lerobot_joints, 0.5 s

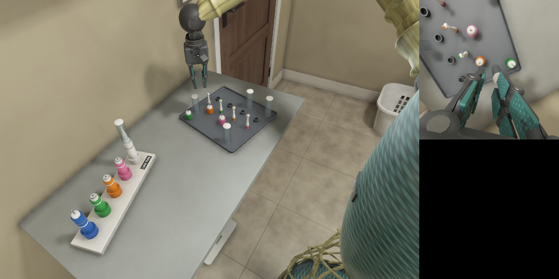R joints 126 47 38 101 -69 -64 -86, 754 -347 160, 0 1 -100, 84 55 1, 22. Torso joints 663. Base. Camera 291 367 724, 37 -59 -72, -88 -46 -7
{"j1.pos": 126.3, "j2.pos": 47.4, "j3.pos": 38.4, "j4.pos": 100.7, "j5.pos": -68.5, "j6.pos": -64.2, "j7.pos": -85.8, "grip.pos": 19, "t1.pos": 663.4, "forward.pos": 0.0, "left.pos": 0.0, "turn_left.pos": 0.0}

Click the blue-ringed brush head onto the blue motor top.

{"j1.pos": 124.1, "j2.pos": 51.1, "j3.pos": 37.1, "j4.pos": 99.4, "j5.pos": -71.7, "j6.pos": -63.4, "j7.pos": -98.3, "grip.pos": 19, "t1.pos": 664.0, "forward.pos": 0.0, "left.pos": 0.0, "turn_left.pos": 0.0}
